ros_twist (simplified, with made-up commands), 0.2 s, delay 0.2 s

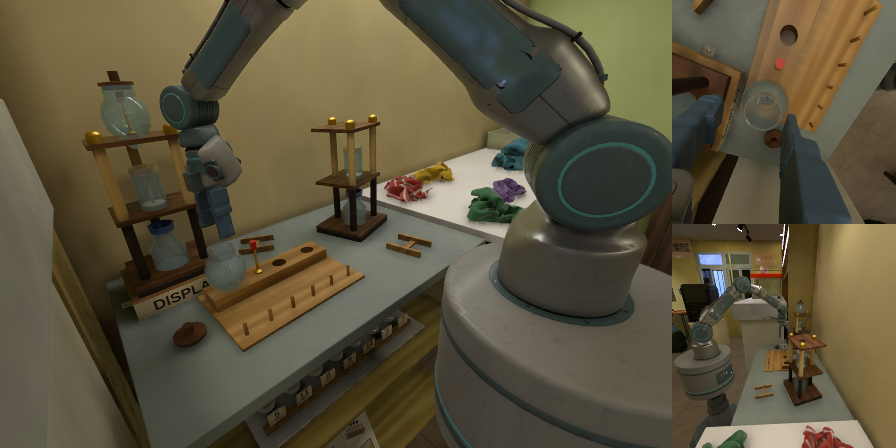R 413 460 186, -6 -5 -100, -88 -48 8, 70. Base. Camera -227 411 453, 87 -27 -41, -32 -95 -6

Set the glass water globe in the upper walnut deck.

twist: {linear: {x: 0.001, y: 0.004, z: -0.001}, angular: {x: 0.00, y: 0.00, z: 0.00}}
gripper: {position: 0.070}
cmd_vel: {linear: {x: 0.000, y: 0.000}, angular: {z: 0.00}}
